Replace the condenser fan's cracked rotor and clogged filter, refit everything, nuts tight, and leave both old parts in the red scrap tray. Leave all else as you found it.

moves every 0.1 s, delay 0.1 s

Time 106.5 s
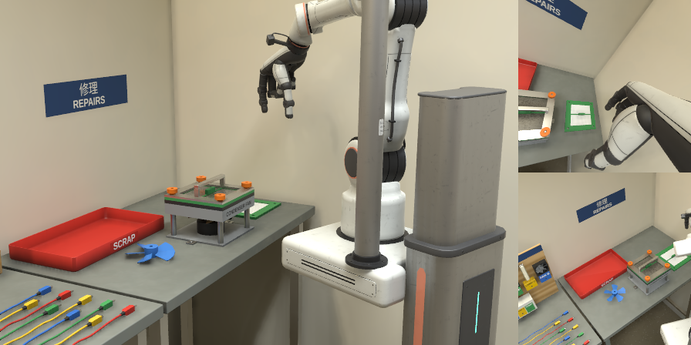C513 R507575739500600499455501589073t522499676i521626678m509562606r486557594l470556585e573500620

R487526486500518500500t500513500i500487500
R487526486500518500500t500512500i500488500
R487526486500517501500t500512500i500495500
R487526487500517501500t500511500i500495500
R487526487500518500500t500511500i500496500
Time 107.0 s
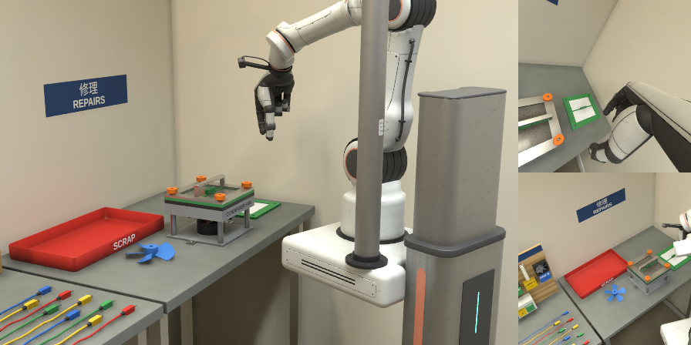C513 R501588732500600499483501599048t522517677i521611678m509562606r486557594l470556585e576500622

R487525487500518500500t500505500i500491500m500500499r500500499
R487526486500518500500t501523497i502473495m500500496r500500496l501500497
R487526486500517500500t500502500i500501500m500499500r499500500l501500500
R487526486500517500500m500500501r500500501l500500501
R487526487499518500500l500500502
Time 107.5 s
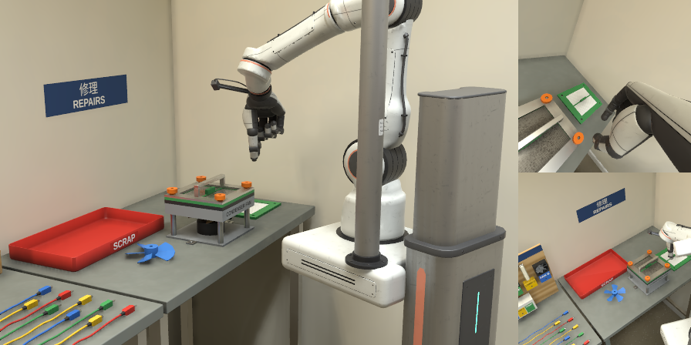C513 R494603725500600501517499599025t522533676i522597677m509561604r486557592l470556583e571499632

R488526487499517500500
R489523488499515500500
R491518490499512500500
R496510495499507500500
hold
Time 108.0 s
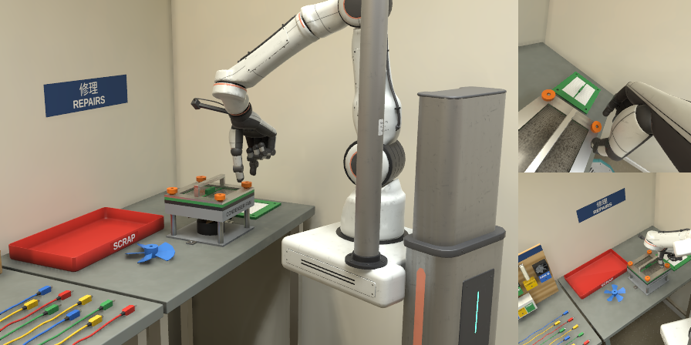C513 R488615718501600500544499590037t522526677i522607678m509562605r486557594l470556585e556499641

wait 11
R501499500
hold
hold
R501500500
R501505500
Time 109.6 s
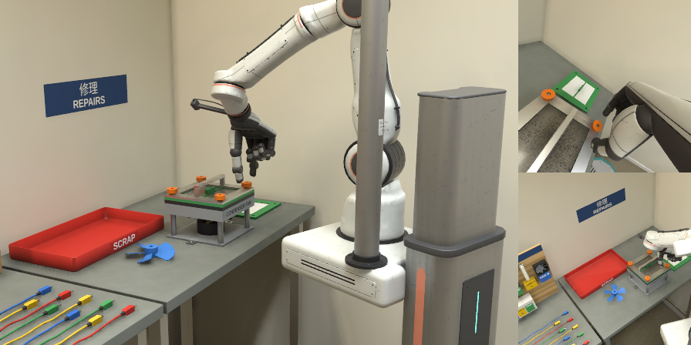C513 R488615718500600500544500590037t522526677i522607678m509562605r486557594l470556585e556499641

R502510500
R502512500
R501511500
R501508500
R501505500
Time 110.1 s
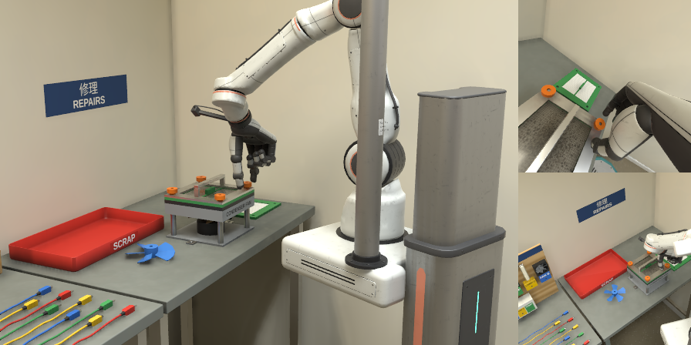C513 R488620718500600500544500590037t522526677i522607678m509562605r486557594l470556585e553500643

R501504500
R501505500
hold
hold
Rt501499500
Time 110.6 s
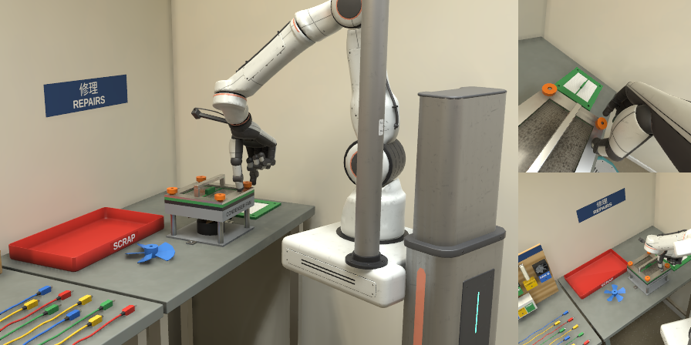C513 R488621718499600499544501590037t521526676i522607678m509562605r486557594l470556585e553499643

hold
R501503499t501499501
R498498496
R495493492
R494493491
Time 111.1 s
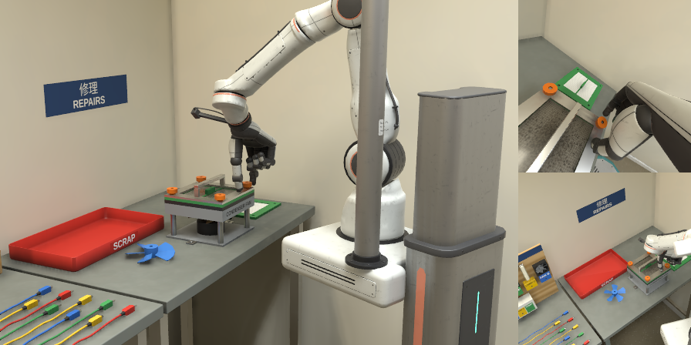C513 R487621717500600499544501590038t522525677i522607678m509562605r486557594l470556585e553500643

R495497493
R490499496t500500499i500499500
R484499498i500496500
R481499493i501493500
R485500486i501491499
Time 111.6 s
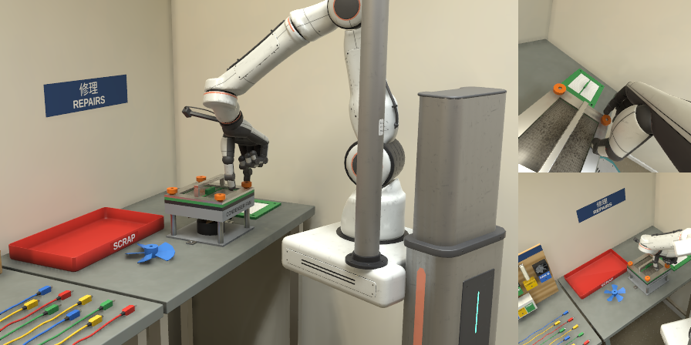C513 R480619714501600500544500590041t522525676i521614678m509562605r486557594l470556585e550500644

R494500481i500489499
R504501479i500489499
R513501482i499494500
R519500488i499500500
R521499498i499504500
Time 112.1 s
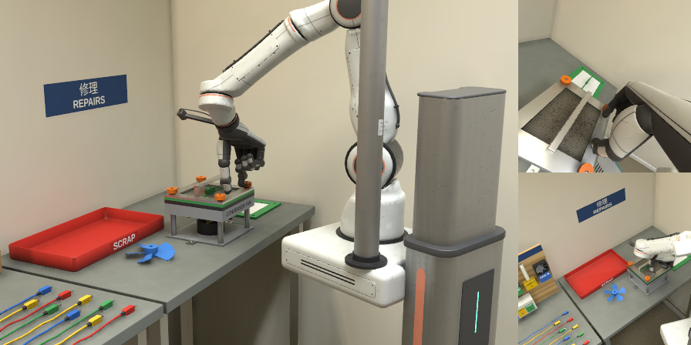C513 R483619705500600500544499590035t522525676i522602678m509562605r486557594l470556585e554499641

R520499507
R514499514i500503500
R506500518i500504501
R497500519
R489499517501500500500
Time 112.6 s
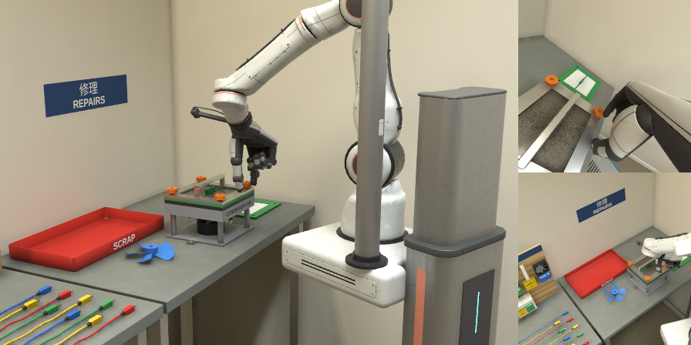C513 R488619712500600499545500590038t522525676i520608678m509562605r486557594l470556585e556499641

R482500511i501501500
R479500503i502498500
R481500494i502495500
R485499486i501493499
R494500480i500491499
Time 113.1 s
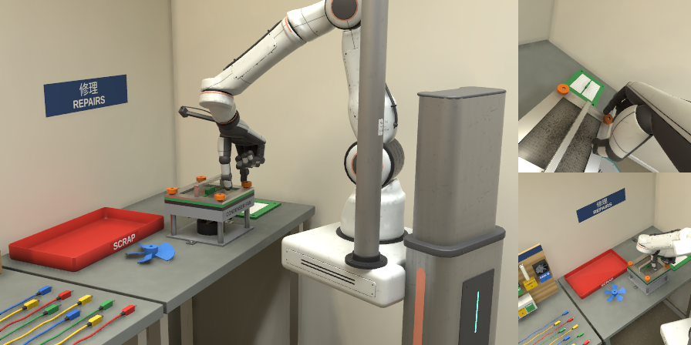C513 R479619713500600501544499590041t522525676i522613679m509562605r486557594l470556585e549500644

R503501478i500490499
R513501481i499492499
R520500487i498497500
R521499497i499502500
R519500506i499504501
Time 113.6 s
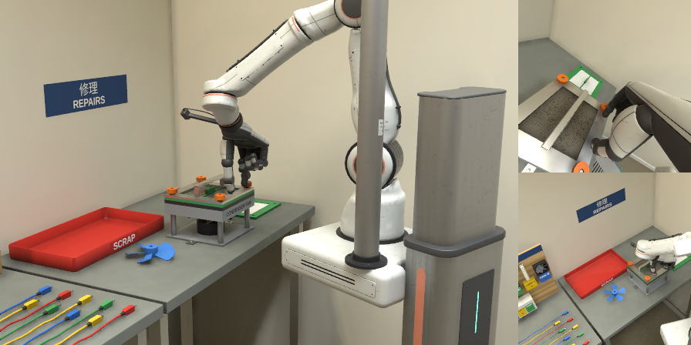C513 R485619706500600501544499590036t522525676i522603678m509562605r486557594l470556585e556499640

R513500514
R507499519
R498499520i500505500
R490499517i501505500
R490500511
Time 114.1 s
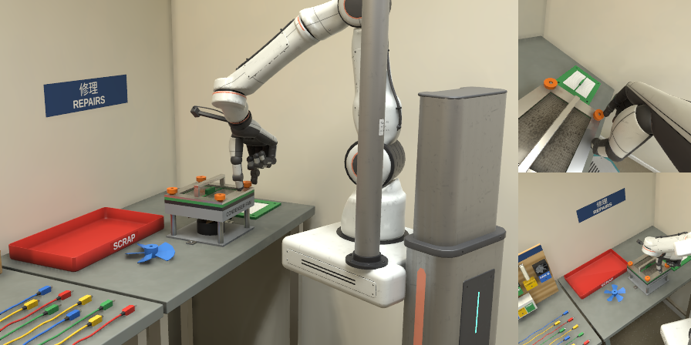C513 R487619714500600500545500589039t522525676i520610678m509562605r486557594l470556585e555499642

hold
Ri501497500
hold
R498499500i501495500
R491499500
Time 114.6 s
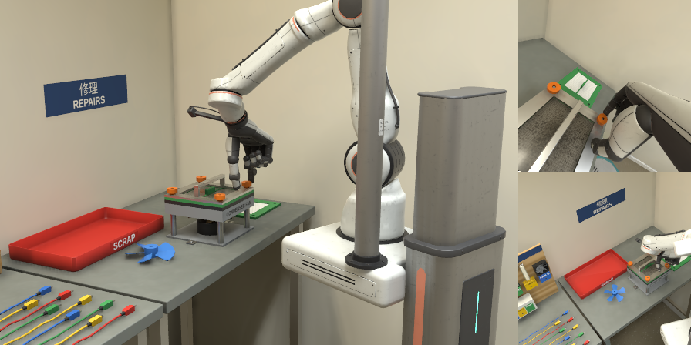C513 R486619715500600500544500590040t522525676i521611678m509562605r486557594l470556585e553499642

R483499499i501494500
R481500493i501492500
R485500486i500491499
R494500481i500490499
R503500479i499492499
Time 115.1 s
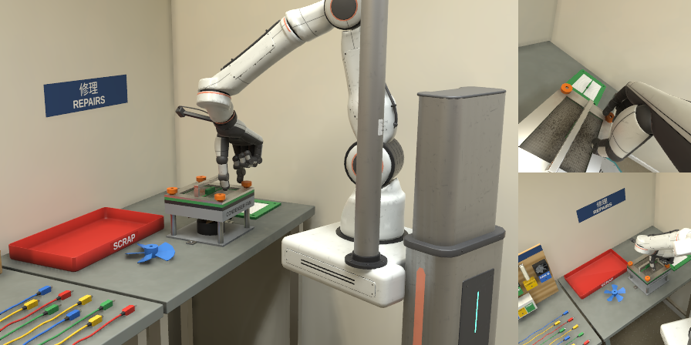C513 R478619711500600501544499590037t522525676i522605678m509562605r486557594l470556585e550500643

R513501482
R519500488i499501500
R520499497i500504500
R519499506
R514500514i500504500
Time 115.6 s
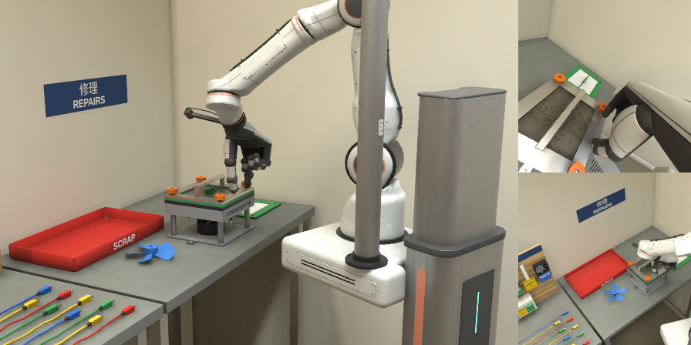C513 R486619706500600500544500590035t522525676i522602677m509562605r486557594l470556585e557499640

R508500520i499506501
R497499520i499506501
R489499518i500506501
R482500511i501502501
R479500503
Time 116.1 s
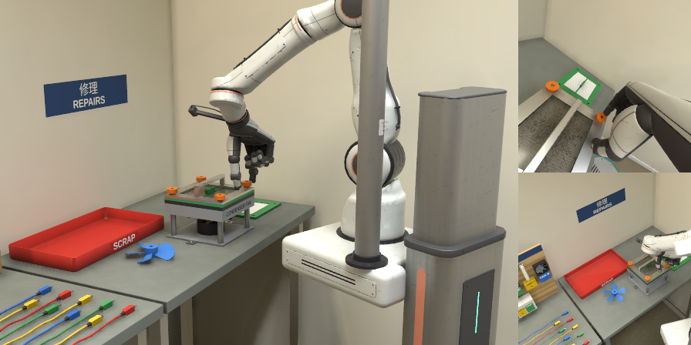C513 R485619715500600500545500589040t522525676i520612678m509562605r486557594l470556585e553500643

R481500494i502496500
R485500486i501493499
R493500481i501491499
R502500478i500490499
R513501481i499492499
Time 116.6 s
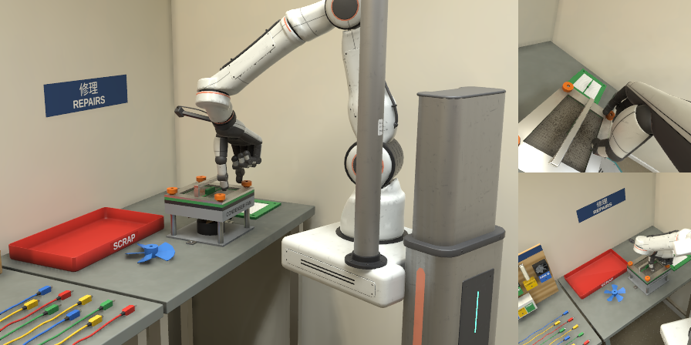C513 R478618709500600501543499590038t522525676i523607678m509562605r486557594l470556585e551500642

R520501487i498496500
R521500497i499500500
R519499506i499503500
R514499514
R507499519i500504500
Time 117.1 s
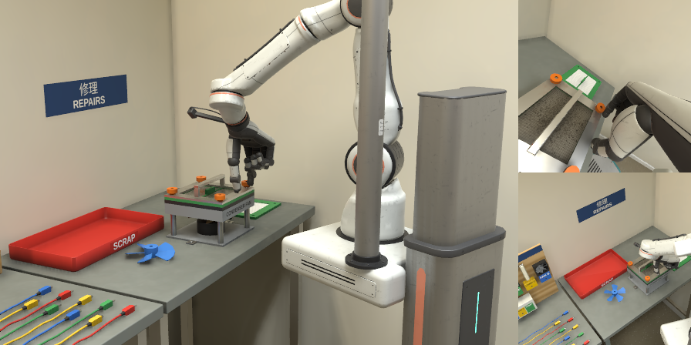C513 R488618708500600500544500590036t522525676i521603677m509562605r486557594l470556585e558499640

R497500520i500506501
R489500518i500506501
R482500511i501503501
R479499503i501499500
R480499494i501496500
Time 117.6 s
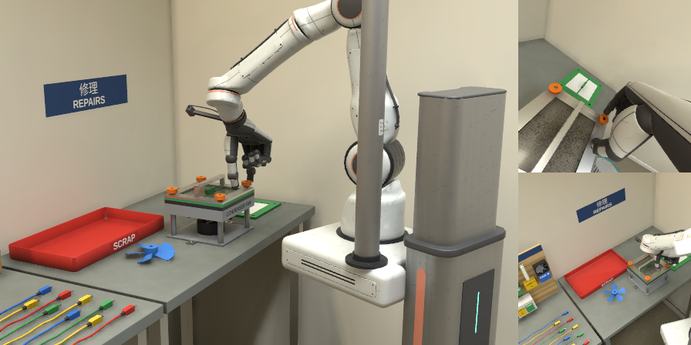C513 R484618715500600500545500589041t522525676i521613678m509562605r486557594l470556585e553500643

R485500486i501493500
R493500480i501491500
R502501478i500489499
R513501481i499491499
R520501487i498496499
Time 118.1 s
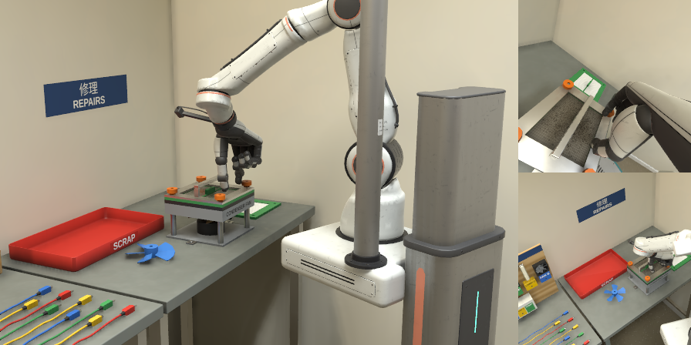C513 R479618707500600501543499590037t522525676i523604678m509562605r486557594l470556585e551500642

R521500497
R519499506i499502500
R514499514i499504500
R507499518i500505501
R497499519i500506501
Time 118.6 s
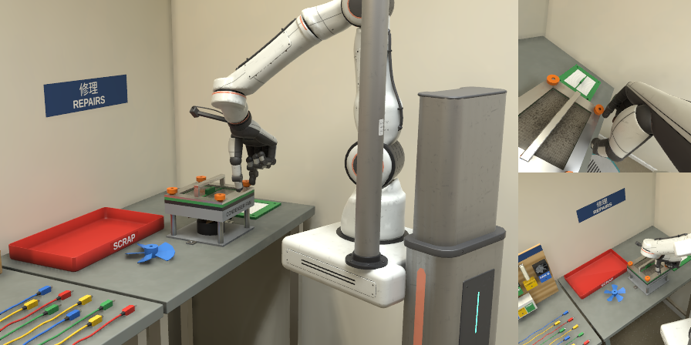C513 R488618709500600500544500590035t522525676i521602677m509562605r486557594l470556585e558499640

R488500517i500506501
R481500512
R479500504i501499500
R481500493i502496500
R485500486i502494500
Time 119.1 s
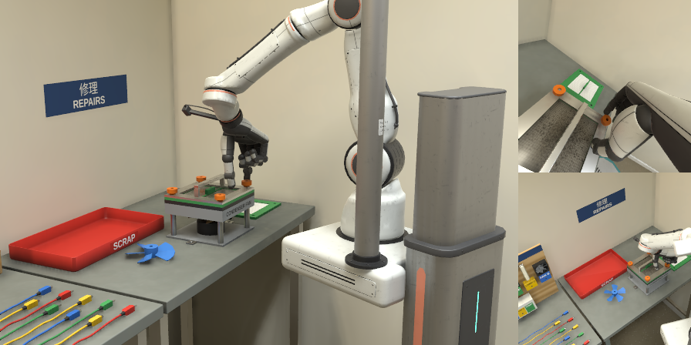C513 R481618714501600500544500590042t522525676i521615679m509562605r486557594l470556585e550500643

R493500481i501491499
R502500478i500489499
R512500480i498491499
R520500487
R521500497i499501500
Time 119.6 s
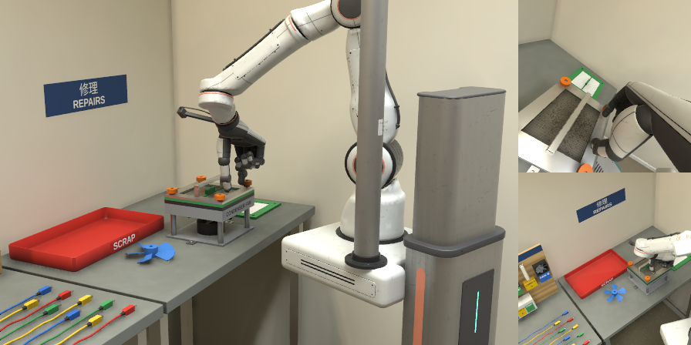C513 R483618706500600501544499590036t522525676i522604678m509562605r486557594l470556585e555499640

R519500506i500503500
R513499514
R506499518i500503500
R497499519i500503501
R489500517i500502501
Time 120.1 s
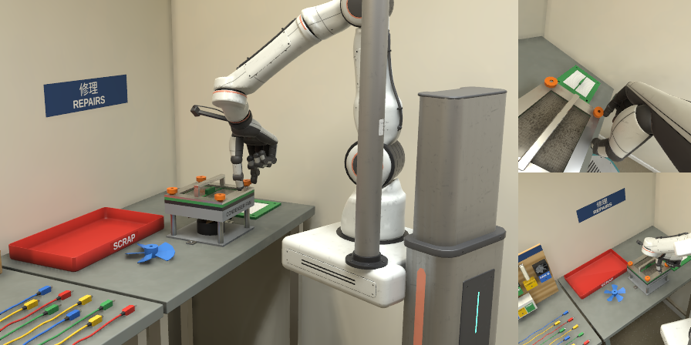C513 R488618712500600500545500590039t522525676i521609678m509562605r486557594l470556585e557499641

R483500510
R481500503
R484499497i501496500
R489500495i501494499
R494500501i500494499
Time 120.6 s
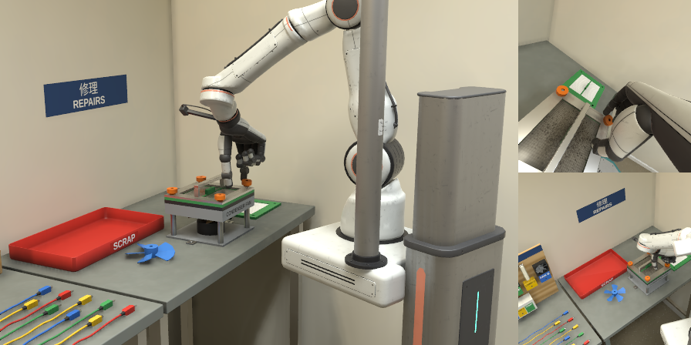C513 R480618714500600500544500590039t522525676i522609678m509562605r486557594l470556585e550500644

R499500510
R511500512i500499500
R522501509i500501500
R523500506
R517500504
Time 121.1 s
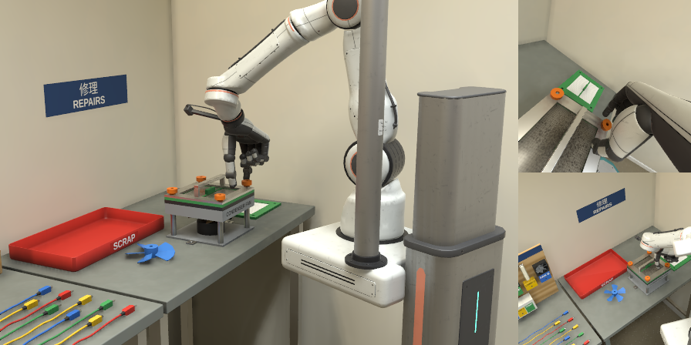C513 R486619719500600500544500590037t522525676i522606678m509562605r486557594l470556585e552500643

R509500502
hold
hold
hold
Rt500505500i500496500
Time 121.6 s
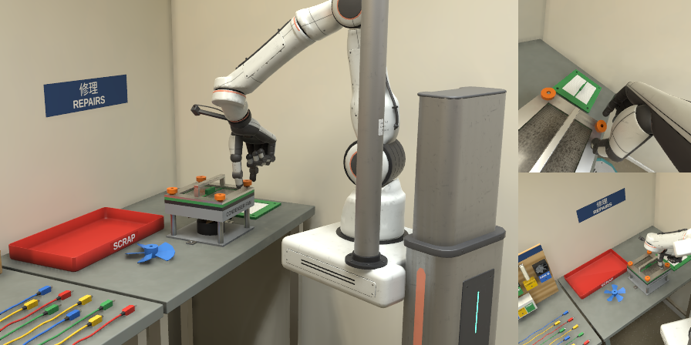C513 R488619720500600500544500590038t522525676i522607678m509562605r486557594l470556585e554499643

R500500500
Ri500496500
Rt500504500i500496500
Ri499496500
Rt500503500i500496500
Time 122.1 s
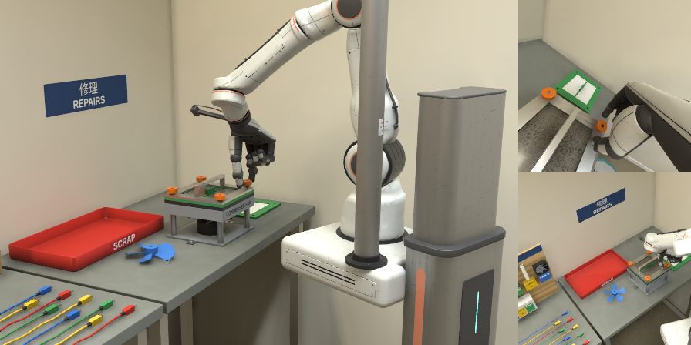C513 R488619720500600500544500590029t522531676i522602678m509562605r486557594l470556585e553500643

Rt500503500i500496500
Rt500503500i500496500
Rt500503500i500496500
Rt500503500i500496500
Rt500503500i500496500
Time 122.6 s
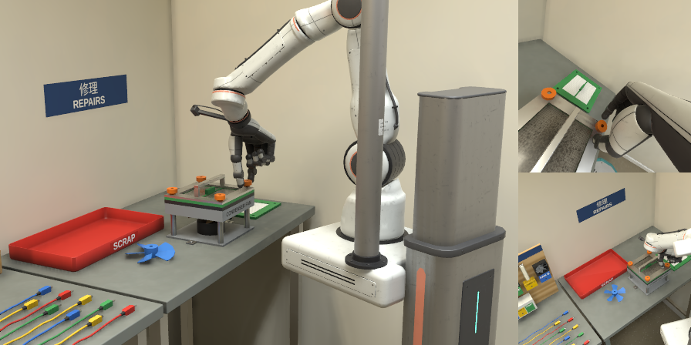C513 R488619720500600500544500590022t522536676i522596678m509562605r486557594l470556585e553500643

Rt499503500i499496500
Rt499503500i499495500
Rt500503500i500495500
Rt500503500i500495500
Rt500504501i500499500
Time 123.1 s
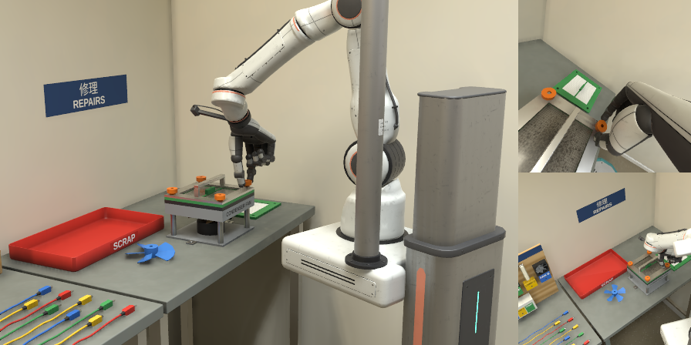C513 R488619720500600500544500590015t521540676i522591679m509562605r486557594l470556585e553500643

Rt500504500
Rt500504500
Rt500506500
R501500499500499500500t500504499i500494499
R501499500500493500500t501513496i502484495m500500496r500500497l500500497
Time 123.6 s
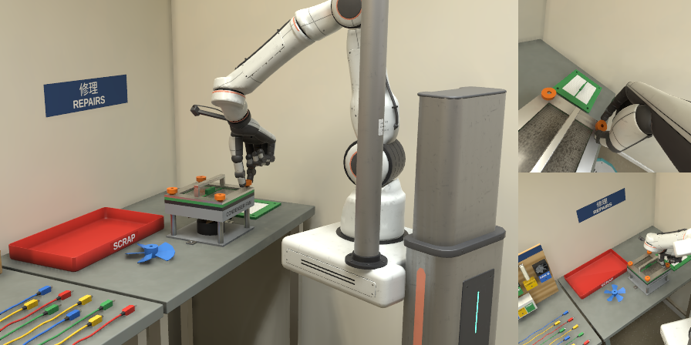C513 R488619720500600500544500590011t521544677i522591679m509562605r486557594l470556585e553500643

R501498500500485500500t502521493i504475492r500500496l501500496
R501497500500482500500t502524492i504474491m500500495r500500496l501501496
R501495499500482500500t503524492m500500495r500500496l501501496
R501494500500483500500r500500496l501501496
R501491500501485501500m500500496r500500496
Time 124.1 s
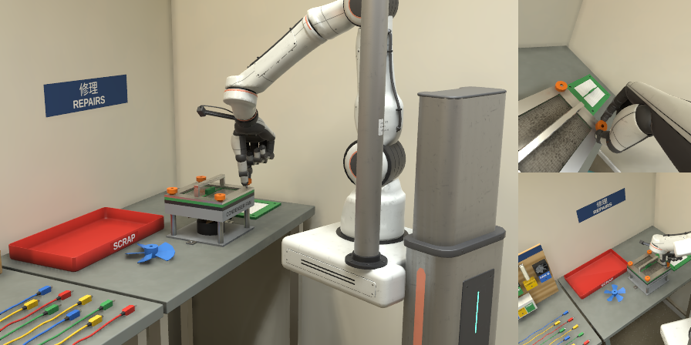C513 R488617720501600500514500599009t520545676i522588678m509562598r486557587l470557579e562499638

R499484501m500500496r500501496l500501497
R497477503500500501500m500500496r499501496l500501497
R489477512499504500500m500500496r499501496l500501497
R480484522499505500500m500500496r499501497l500501497
R471493531500505500500
